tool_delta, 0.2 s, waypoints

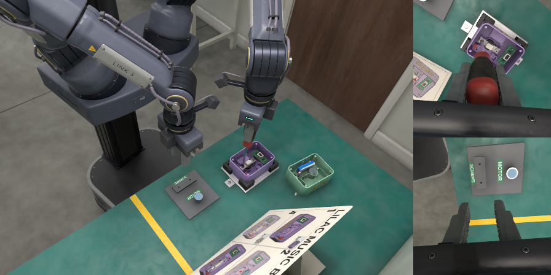R -39 662 472, 0 100 1, 64 1 -77, 30. L 133 623 522, 0 100 0, 38 0 92, 29. Base. Camera 1624, 3 78 63, 100 -4 0

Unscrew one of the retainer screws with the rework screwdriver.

R500500500 L500499503500500434471 B500500500
